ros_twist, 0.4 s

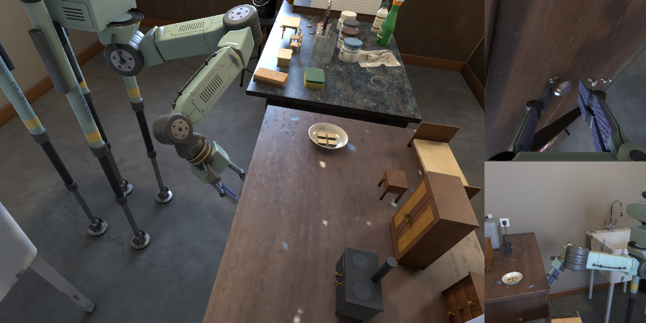R 646 -275 59, 61 11 -78, -65 -50 -58, 46. Camera 738 -736 658, -13 68 -72, 97 23 4

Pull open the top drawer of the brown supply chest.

twist: {linear: {x: -0.001, y: 0.001, z: -0.001}, angular: {x: 0.00, y: 0.00, z: 0.01}}
gripper: {position: 0.006}
